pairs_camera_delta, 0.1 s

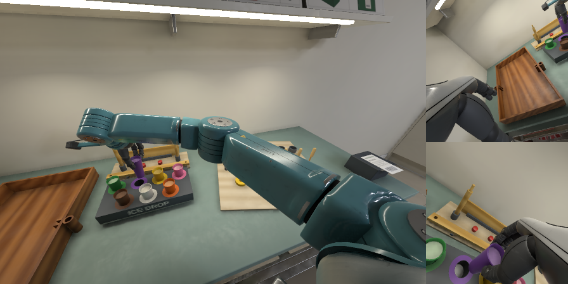R -286 71 526, 0 84 54, -4 -54 84, 32, tips 16 22 125, 24 68 126, 6 68 126. L -485 214 15, 0 84 54, 62 43 -66, 96, tips 15 12 123, 21 -106 124, 4 -106 125. Base. Head -38 33. Camera 503, 0 -84 -54

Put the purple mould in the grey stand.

R: position x=-14 y=+20 z=+4 rotation rx=+0.1 ry=-0.2 rz=+0.3 grip=-14 thumb thumb_x=+1 thumb_y=+15 thumb_z=-3 index index_x=-1 index_y=-7 index_z=-1 middle middle_x=+0 middle_y=-8 middle_z=-2 | L: position x=+0 y=+0 z=+0 rotation rx=+0.1 ry=+0.0 rz=+0.0 | base forward=+0 left=+0 turn_left=+0.0
